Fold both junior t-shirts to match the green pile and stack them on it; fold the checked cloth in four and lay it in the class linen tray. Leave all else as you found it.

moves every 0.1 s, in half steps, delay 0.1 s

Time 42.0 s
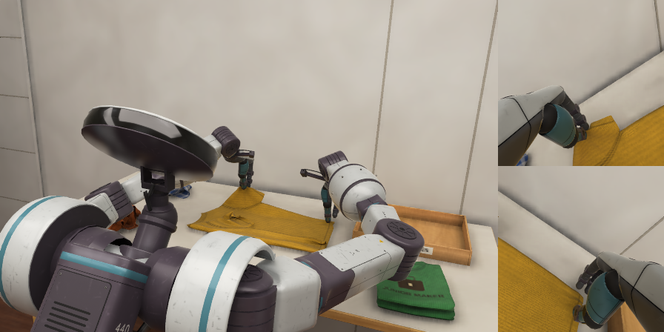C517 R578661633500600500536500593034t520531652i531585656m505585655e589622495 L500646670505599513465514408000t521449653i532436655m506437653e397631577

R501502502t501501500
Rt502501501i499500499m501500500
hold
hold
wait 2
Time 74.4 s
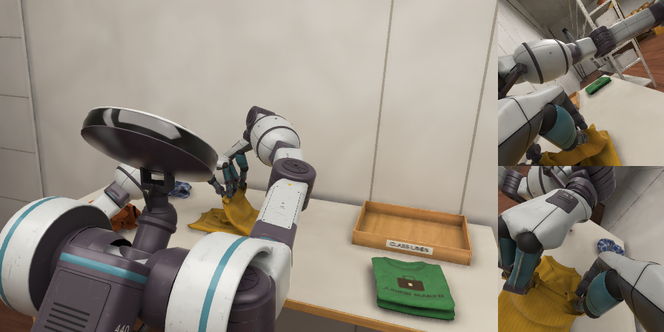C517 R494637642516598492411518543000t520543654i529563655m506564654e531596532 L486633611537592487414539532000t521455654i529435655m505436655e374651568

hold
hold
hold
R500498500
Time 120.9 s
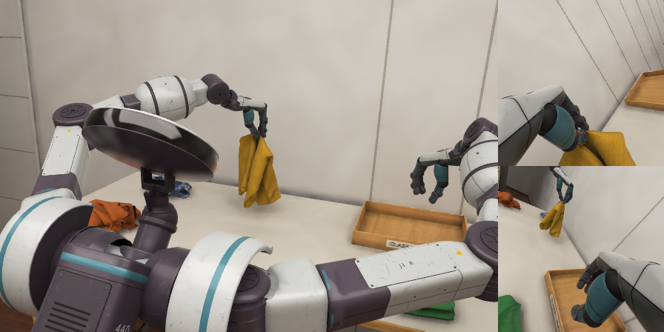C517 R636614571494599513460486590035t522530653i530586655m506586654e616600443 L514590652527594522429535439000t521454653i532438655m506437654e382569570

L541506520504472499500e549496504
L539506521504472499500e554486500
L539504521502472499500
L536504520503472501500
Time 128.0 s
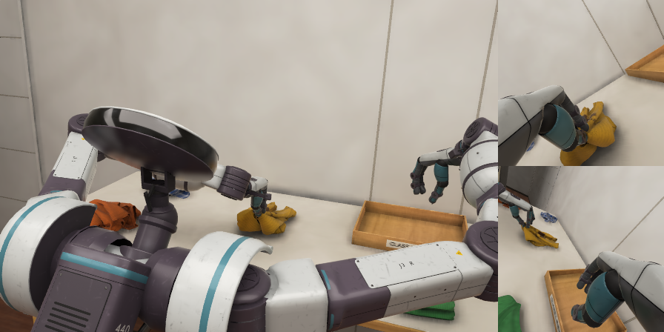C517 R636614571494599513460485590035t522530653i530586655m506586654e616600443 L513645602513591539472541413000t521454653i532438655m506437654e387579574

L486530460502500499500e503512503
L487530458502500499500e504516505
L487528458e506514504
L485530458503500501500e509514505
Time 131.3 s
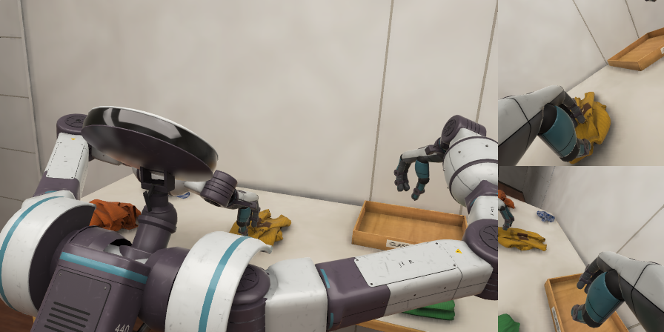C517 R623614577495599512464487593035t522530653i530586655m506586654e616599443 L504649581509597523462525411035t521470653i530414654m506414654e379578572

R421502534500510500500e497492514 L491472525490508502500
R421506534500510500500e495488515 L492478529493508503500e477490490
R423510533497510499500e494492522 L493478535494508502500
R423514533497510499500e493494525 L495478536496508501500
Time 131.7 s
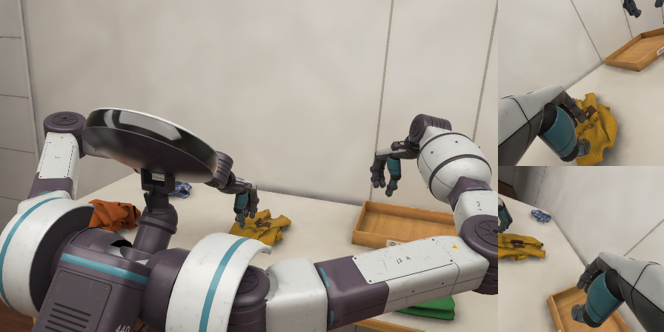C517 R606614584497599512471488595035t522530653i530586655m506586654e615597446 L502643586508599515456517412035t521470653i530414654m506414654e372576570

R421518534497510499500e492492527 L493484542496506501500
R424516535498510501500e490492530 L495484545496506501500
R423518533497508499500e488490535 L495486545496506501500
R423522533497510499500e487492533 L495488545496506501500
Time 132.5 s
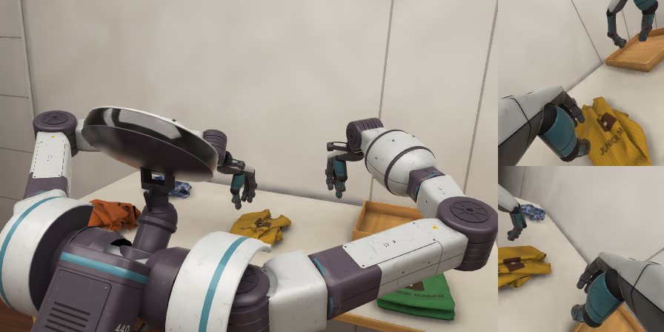C517 R572622598499600507486493599035t522530653i530586655m506586654e610594461 L499636605506599509447510416035t521470653i530414654m506414654e366576568

R429528533499508498500 L492498544498506501500
R431534532499508498500 L491502542498508501500
R433540531498508501500 L491508542498508501500
R438540529498508501500e478500541 L492508540498506501500
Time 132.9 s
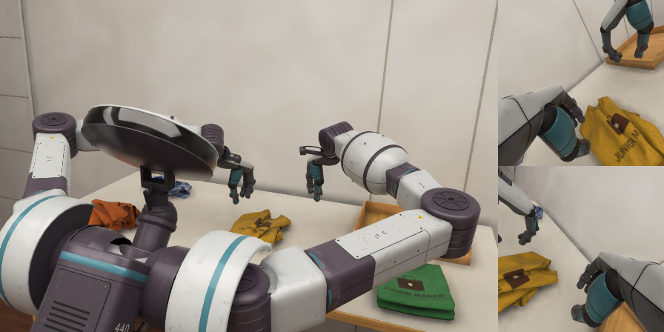C517 R557629605500600506492494600035t522530653i530586655m506586654e605593472 L497636614505600506442507419035t521470653i530414654m506414654e365577569

R448538525500508500500 L493508535498504501500
R460528518 L495506526498504501500
R472520511500504500500 L499504518
R487510505 L499504509
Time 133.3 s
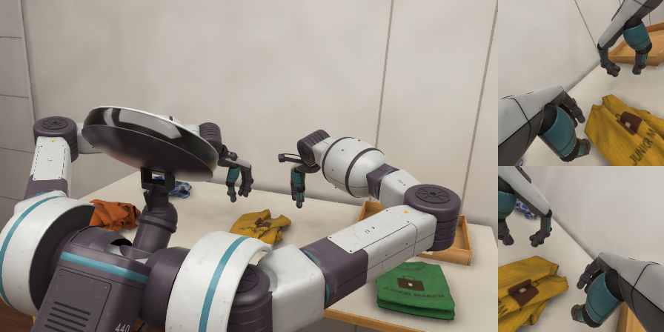C517 R545637610500600505497495600035t522530653i530586655m506586654e600594480 L495638622504600504439505421035t521470653i530414654m506414654e365580569

hold
R500500500
hold
R499500503t500502500i500498500m500498500 L501500502t500498500i500501500m500502500
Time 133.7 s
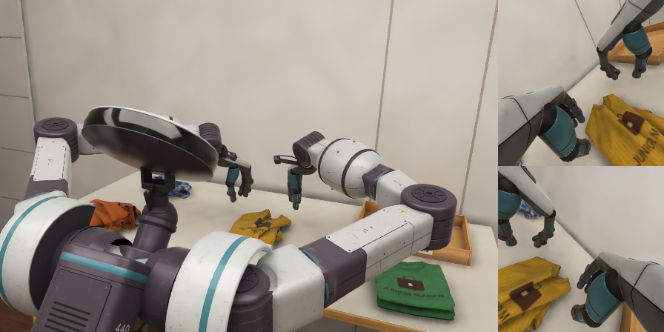C517 R543638611500600505499495600035t522530653i530586655m506586654e599594481 L495639623504600504439505421035t521470653i530414654m506414654e365580569

R495502515t500503500m500499500 L506500510499500503500m500501500
R490504530498498501500t500509498i500495499m500498499 L515502520t501491498i500505499m500503499e524494506
R487508544496498500500t500501500i500499500m500499500 L521508530497500503500t500498500i500502500m500501500e532498509
R486512551496500500500t500505499i500496499m500498499 L523512536497500503500t500495499i500503499m500502499e534502510
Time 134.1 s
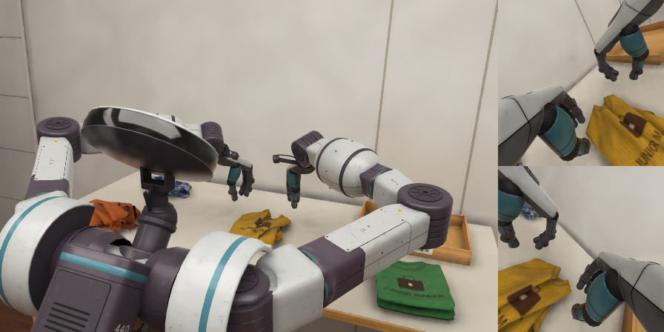C517 R542639614500600504498496600030t522533653i530583654m506584654e597595484 L497639625503600503438504421031t521467653i530416654m506416654e368580570

R486516551t500497501i500501501m500500501 L520516535497500503500t500503501i500499501m500500501e534504510
R487522544497500499500 L518522529t500499500i500501500m500501500e532510511
R490522539m500500501 L519522527499500503500t500494499i500504500m500502500e530512510
R489526532500500500500 L515526522t500502500i500499500m499500500e527510508
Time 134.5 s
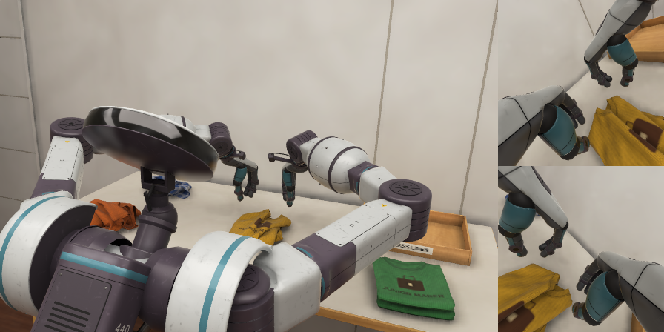C517 R539642625500600501498499600028t522534653i530583655m506584655e590596494 L501642632500600501438501421028t522466653i530417654m506417654e376581573

R493528526500500500500 L514528518m500499500
R494530522 L512530513t500505501
R494538517 L508538510
R494542513 L507542508
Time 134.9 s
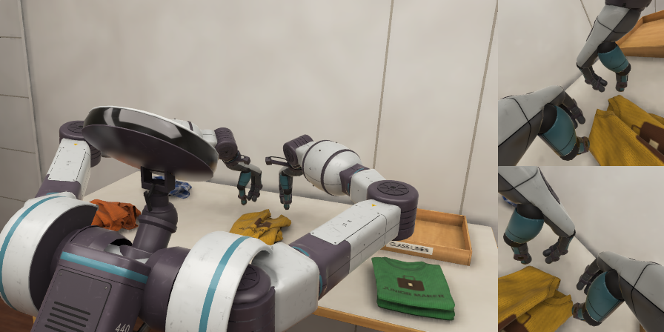C517 R538648631500600500498500600030t522533653i530583655m506583655e586599499 L504648636499600500438500421029t521467653i530417654m506417654e381584574

R499540509e496512506 L505540507
R500532504 L503532503
R500514500 L503518501
R499506498 L500506500
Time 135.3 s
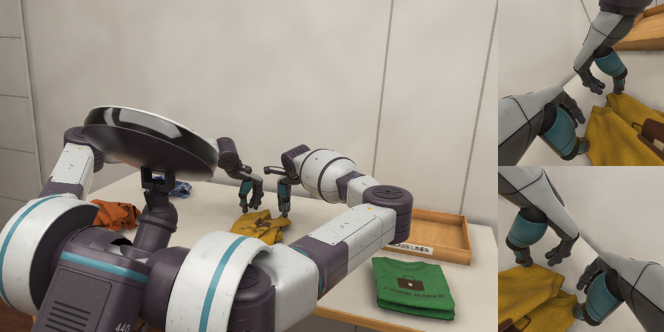C517 R537657633500600500498500600030t522533653i530583655m506583655e584602501 L505656638500600500438500421030t521467653i530417654m506416654e382588575

R500500500
hold
R500502500 L500502500
R500514500 L500514500
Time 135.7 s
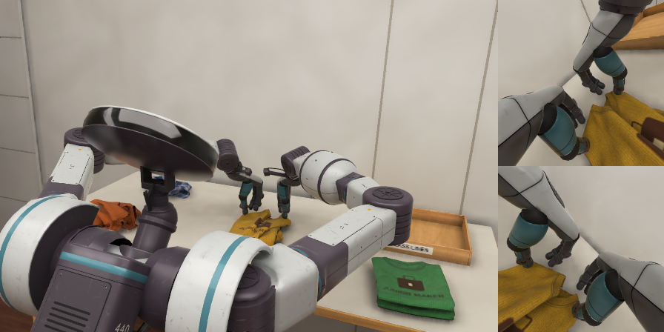C517 R537657633500600500498500600030t522533653i530583655m506583655e585603501 L505657638500600501438500421030t521467653i530417654m506416654e382588576

R500528500 L500530500
R501538502 L500536500
R501536502 L500534500
R500524500 L500524500
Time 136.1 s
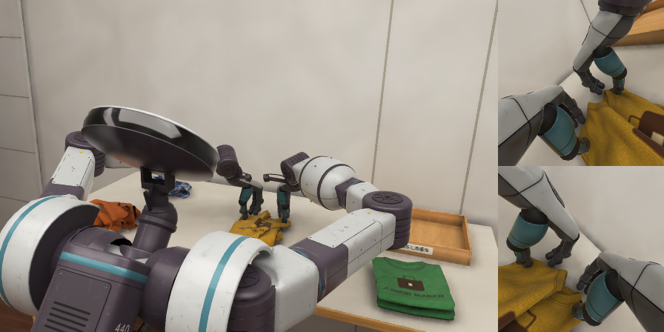C517 R537664633500600500498500600030t522533653i530583655m506583655e585605501 L505663638499600500438500421030t521467653i530417654m506416654e382591576

R500510500 L500512500
hold
hold
R500508500t499499500
hold
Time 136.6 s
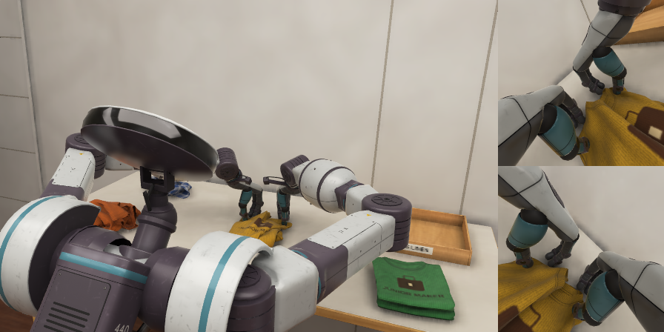C517 R537665633500600500498500600029t522533653i530583655m506583655e584607501 L505665637499600500438500421030t521467653i530417654m506416654e383593576

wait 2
Rt500498501 Lt500501501
hold
Lt500502501
Rt500502500i500495499m500496499 L498508501t500497500i500503500m500503500
R502508499t500505500i500493500m500494500 L497508499t500494500i500504500m500505500
R501508497 L497506499i500504500
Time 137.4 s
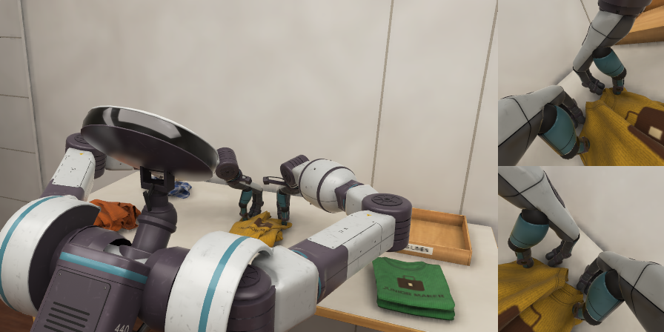C517 R536665633500600500498500600028t521534653i530582655m506583655e585607501 L505665637499600500438500421029t521466654i530417654m506417654e383593576

R500508496t500505500i500495500m500495500 L497506499t500495500i500505500m500505500
R502508495t500505500i500493500m500495500 L497508499t500494499i500505500m500505500
Rt500505500i500493500m500495500 L497508499t500494499i500505500
R501510497t500505500i500494500m500495500 L497508499i500505500m500505500
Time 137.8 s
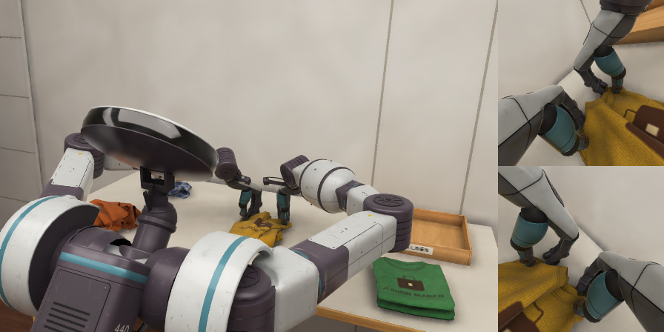C517 R536665631500600500498500600015t521539653i530574655m506576655e585607500 L505664637499600500438500421017t521461654i530423655m506423654e382593576

R500510496t500505500i500493499m500495500 L499506496t500496500i500505500m500505500
R500508496t500506500i500493500m500494500 L499506496t500496500i500505500m500505500
R501508497t500506500i500493500m500494500 L499508498t500497500i500506500m500505500
Rt500506500i500493499m500494500 Lt501496500i500506500m500505500
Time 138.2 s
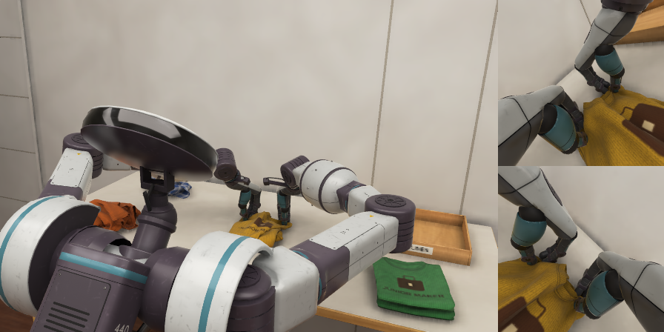C517 R537665630500600500498500600004t521544654i530568656m506570655e586607500 L504665636500600500438500421007t521456653i530428655m506429654e381593576

R500510500t500503499i500494498m500493499 Lt501496500i500507499m500505500
R500510500t500504499m500498499 Lt501496500i500507499m500505500
Rt501512496i499491497m500496497 Lt500495500i500507499m500505500
Rt502520494i499488496m500494497 Lt501496499i500503499m500501499
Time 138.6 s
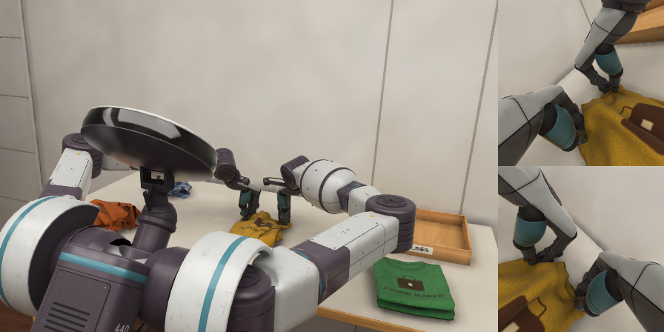C517 R536665630500600501498499600000t521544654i530563655m506565656e586607499 L504665635500600501438500421000t521454654i530434655m506435655e380593576

Rt502525492i499485494m501492496 Lt501488496i500508497m500503498
Rm501494497 L501508502t502481493i499511495m500506497
Lt502480493i499512495m500507497
hold
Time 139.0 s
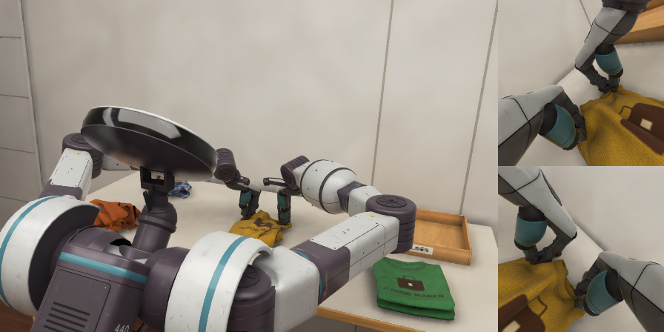C517 R537665630500600500498500600000t521547654i532563655m506562653e586607499 L504665635500600500438500421000t521450653i529438654m505437654e380593576

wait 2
R501498502 L499496503
R502488499 L497484503
R502476499 L496474501
R502468499 L498468501
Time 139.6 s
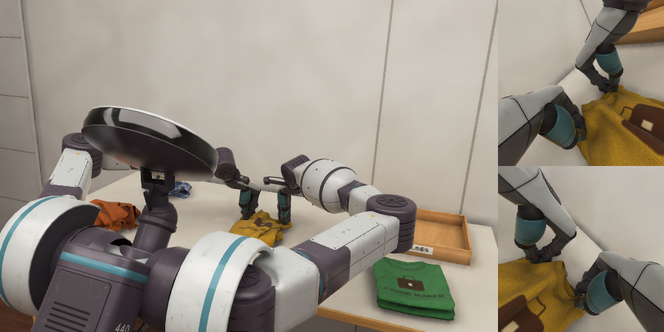C517 R537664630500600500498500600000t521548654i532563655m506562653e587606499 L504663636500600500438500421000t520450653i529438654m505437654e380592576

R504464499 L498466501
R504466499 L498468501
R502472499 L498472501
R502478499 L496476501e497486497
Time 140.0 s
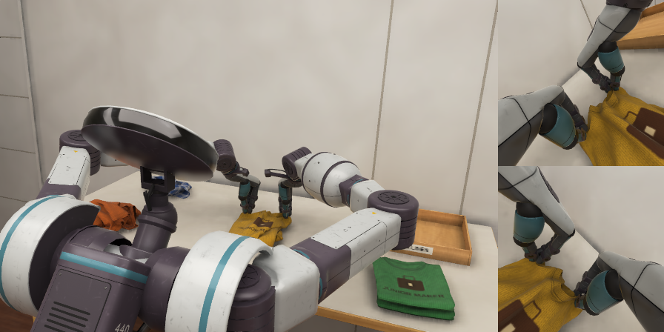C517 R537656630500600501498499600000t521548654i532563655m506562653e587604499 L503656636500600501438500421000t520449653i529438654m505437654e379590575

R502488499e500488500 L498486501e499488498
hold
R500496500 L500500500
hold
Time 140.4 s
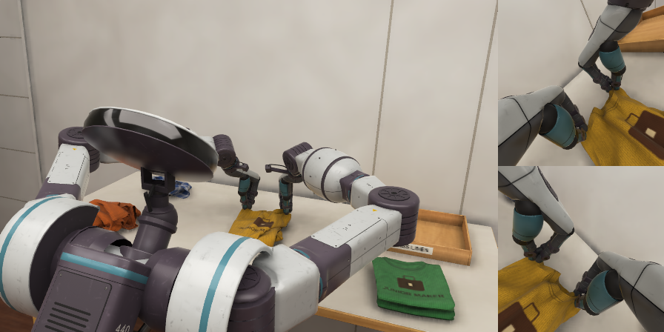C517 R538653630500600500498500600000t521548654i532563655m506562653e587601498 L503653636500600501438500421000t520449653i529438654m505437654e379588575

hold
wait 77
L500502500t503484494i500510496m501504498
L500506500t502498498i501497500m501494500
L499510498t501514500i501484501m501486500
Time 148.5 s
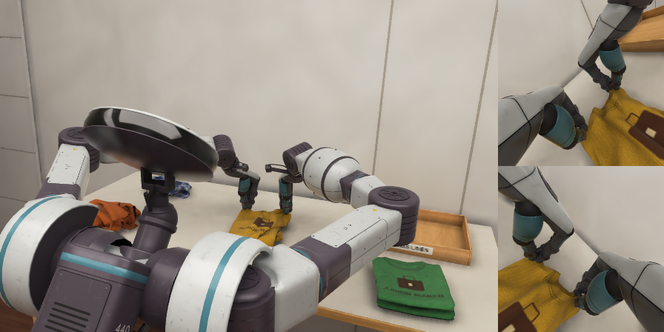C517 R538653629500600500498500600000t521548654i532563655m506562653e587602498 L503653636500600501438500421000t520449653i530438654m505437654e379588575

L497512499t501521501i500479501m500479501
L497510499m500481501
L497510499i500489499m500489500
L499510498i500495499
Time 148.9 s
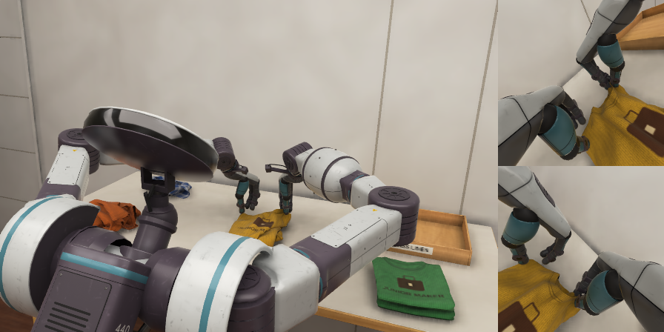C517 R538653630500600500498500600000t521548654i532563655m506562653e587602498 L502656636500600500438500421031t521468653i530417655m506416655e378589575

L499510498
L499510498499500498500
L499508498
hold
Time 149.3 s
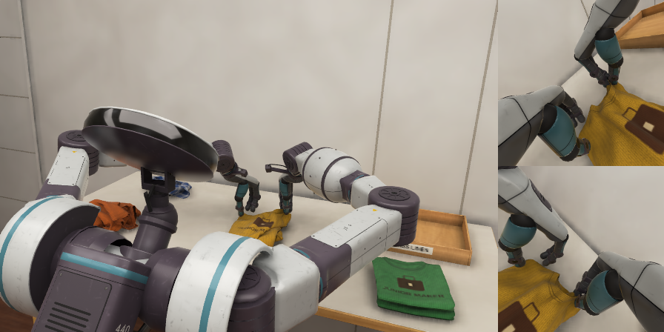C517 R538653629500600500498500600000t521548654i532563655m506562653e587602498 L502658635500600500438500421036t521470653i530414654m506414654e378590575

hold
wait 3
L500508500
L500522500
L500532500
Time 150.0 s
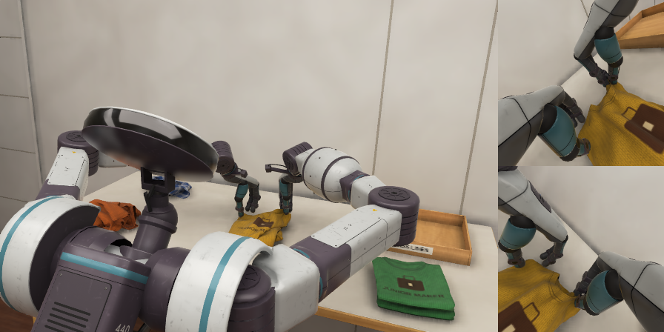C517 R538653629500600500498500600000t521548654i532563655m506562653e587602498 L502659635500600500438500421036t521470653i530414654m506414654e378591575

L500536500
L500528500
L500516500
L498512501
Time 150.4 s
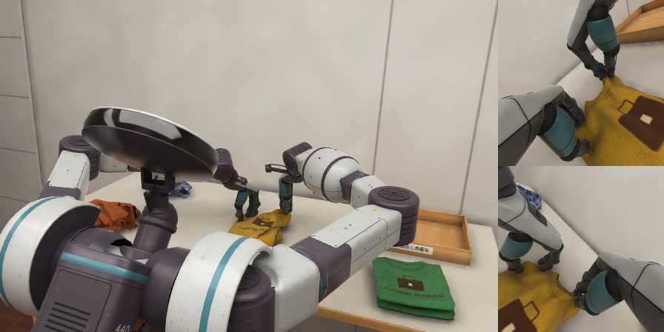C517 R538653630500600500498500600000t521548654i532563655m506562653e587602498 L502665635500600500438500421036t521470653i530414654m506414654e378594576

hold
L498510501
hold
Lt500501500
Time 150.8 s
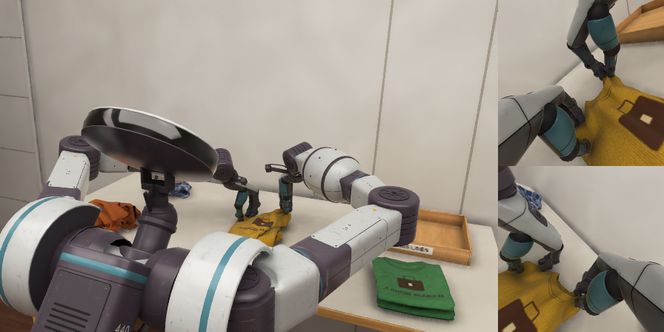C517 R538653629500600500498500600000t521548654i532563655m506562653e587602498 L502665635500600500438500421035t521470653i530414654m506414654e378594576

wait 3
Lt500499500i500501500m500501500
Lt500496500i500504500m500505500
L497508499
L497508497i500504500m500505500
L497508497t500496500i500504500m500505500
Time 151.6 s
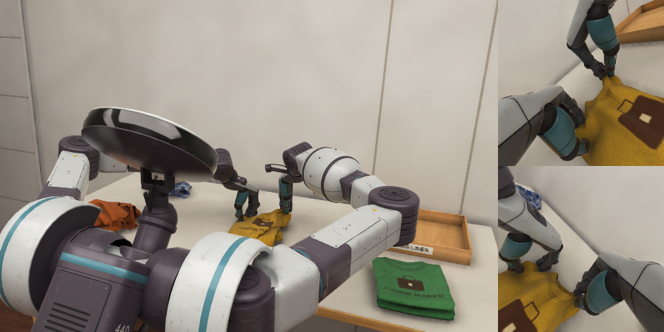C517 R538653629500600500498500600000t521548654i532563655m506562653e587602498 L502665635500600500438500421030t521468653i530417654m506418654e378594576

Lt500496500i500504500m500505500
L497508499i500505500m500505500
L497510497t500496500i500505500m500505500
Lt500496500i500505500m500505500
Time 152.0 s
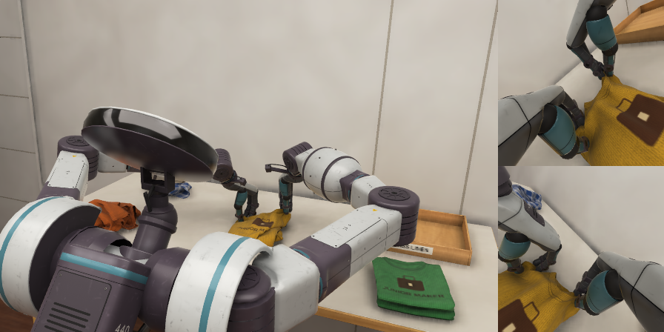C517 R538653629500600500498500600000t521548654i532563655m506562653e587602498 L501665634500600500438500421021t521465653i530422655m506424654e377594576

L497508499t500496500i500505500m500505500
L497508499t500495500i500505500m500505500
L497510499t500495500i500506500m500505500
Lt500494500i500506500m500505500
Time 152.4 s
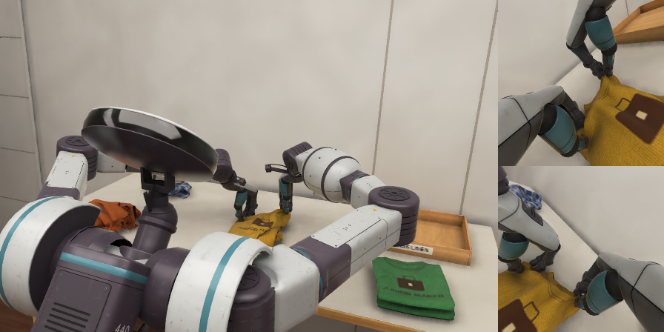C517 R538653629500600500498500600000t521548654i532563655m506562653e587602498 L501665634500600500438500421013t521462653i530427655m506430655e376594575

L498508501t501499500i500507500m500505500
Li500507499m500506499
Li500508499m500506500
Lt500496500i500505499m500501500
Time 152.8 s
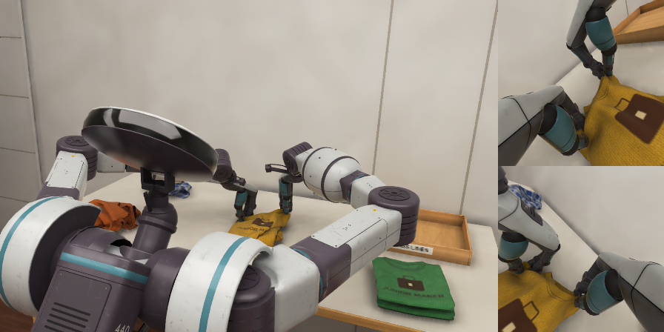C517 R538653629500600500498500600000t521548654i532563655m506562653e587602498 L501665634500600500438500421006t521461654i530433655m506436655e376594575

Lt501488497i499507497m500501498
L498510501t502481495i499512495m500504497
Lt503477493i499514494m501506497
hold
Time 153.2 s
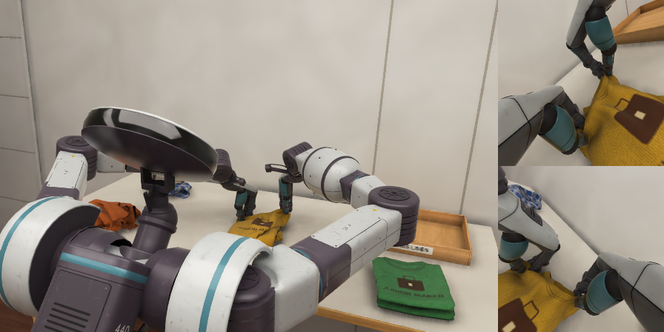C517 R538653629500600500498500600000t521548654i532563655m506562653e587602498 L501665633500600500438500421000t521457653i530436654m506438653e376595575

hold
hold
R502496499 L498500501
R503488497 L496488501
R503476492503500501500 L496472501502500499500
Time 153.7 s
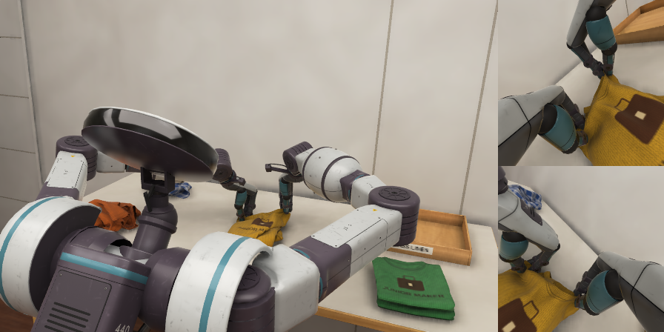C517 R538652629500600500498500600000t521548654i532563655m506562653e587601498 L501664634500600500438500421000t521456653i530436654m506438654e376594575

R502466488 L494458502
R501456487504502500500 L495444504504500499500e491472493
R501450487 L493434505m500505498
R500444485504502500500 L491430506503502497500
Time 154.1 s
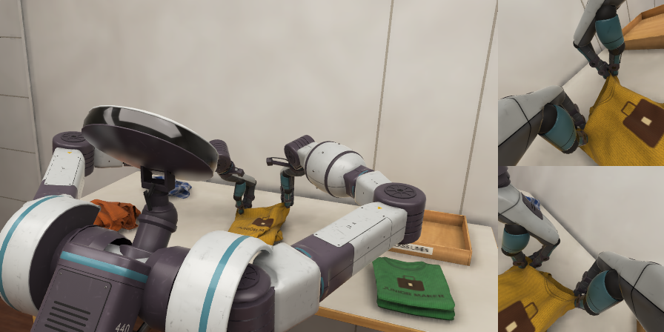C517 R538644627500600503499497600000t521548654i532563655m506562653e589599496 L500654635501600502438502421000t521456653i530436654m506438654e374591574

R501446487504502500500 L490434506503500497500i499513495
R501442491504502500500e506490493 L492430507504500499500e488472492
R498438494504502500500e501468493 L492428507504500499500m500505497e490468491
R498436494504502500500e499458492 L489430509505500496500t502480494e487472490
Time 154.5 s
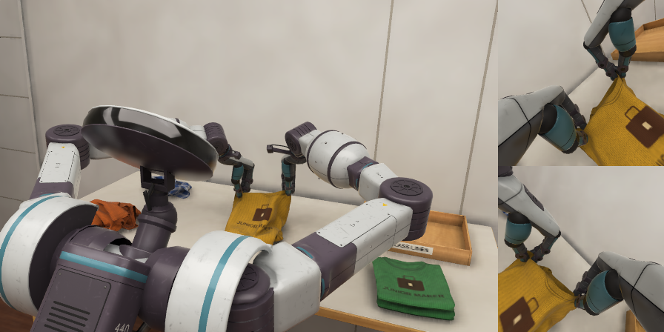C517 R538632625499600507500493600000t521548654i532563655m506562653e591595493 L498639636503600505438506422000t521456653i531437655m506439654e372586573

R494430496506502500500e499464492 L487426510505500496500i498513495
R492434497506504500500e497474497 L485430510505500496500
R494432500506504500500e493466499 L486432512505500496500t502480493i498514494m501505498
R490430502506504500500 L484432515505500496500i499515494
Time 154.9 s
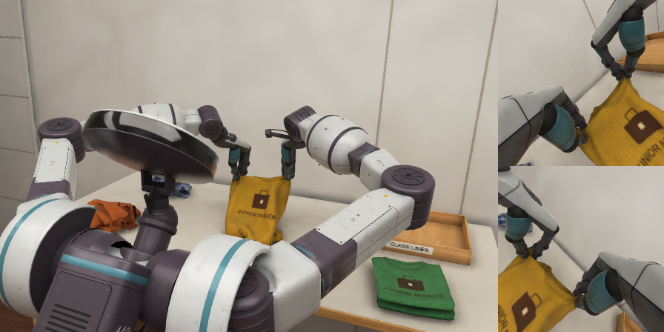C517 R537617624500599511503489599000t521548654i532563655m506562653e591587491 L495624638507599508438511422000t521455653i529436655m506439653e369581571

R487428501506504500500 L486428512505500496500
R489432500506504498500 L484434513506500498500
R490428502506502500500 L485432517505500496500m500506497
R488430503506502500500e487466501 L485432517505500496500e492480490
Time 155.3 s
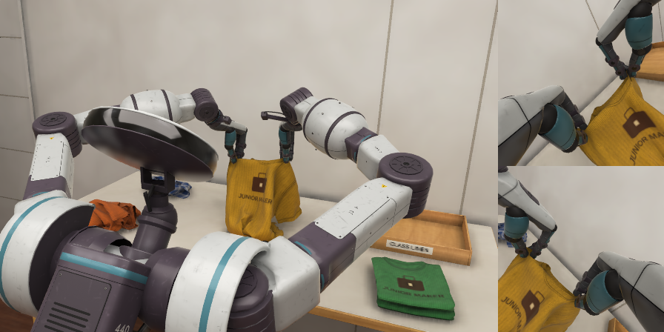C517 R535601625501599516505484599000t521548654i532563655m506562653e588580492 L492608641509599512439515423000t521455653i529436655m506439654e367576569

R488432503506504500500e486462502 L486432514507500495500e493472488
R488428503508502499500e486464502 L488430513507500495500e500482494
R491430504508502499500 L489430515505500496500e503506503
R494432507506502500500 L490434519506500498500e510502504
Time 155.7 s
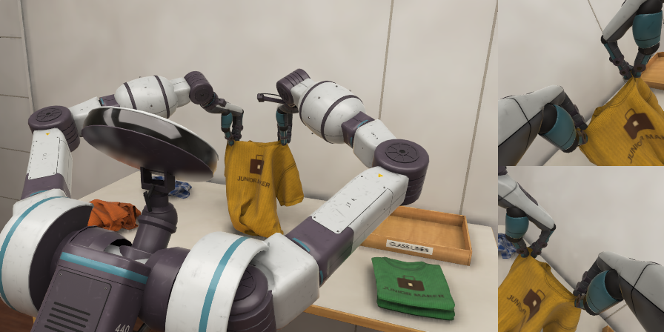C517 R532586626501598521507479597000t521548654i532563655m506562653e585573492 L489593645513598516439521423000t521455653i529436655m506440654e366572567

R496434510506502500500m500496498 L491436521506498498500
R496432512506502500500 L492432518505500496500
R497430514506502498500 L495430519507500495500
R496430517506502498500 L496432521507500495500e519494503
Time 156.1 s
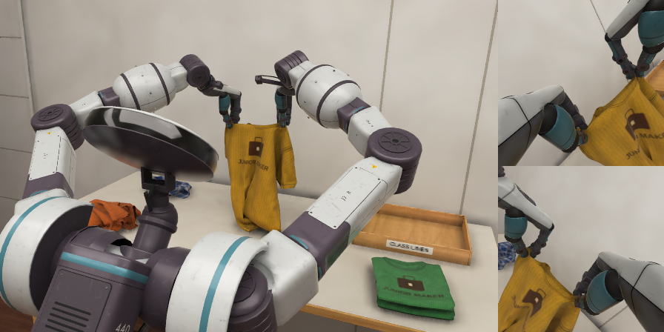C517 R531571628502597525509475596000t521548654i532563655m506562653e581567494 L488578649516597520440525424000t521455653i529436655m506440654e368571567

R496432521506502500500e470468512 L496434523505500496500e526498505
R500434526508500499500e468470513 L495436526506500498500
R502434527508500499500e467470513 L498434527506500498500
R502434527506502500500 L497432525505498496500
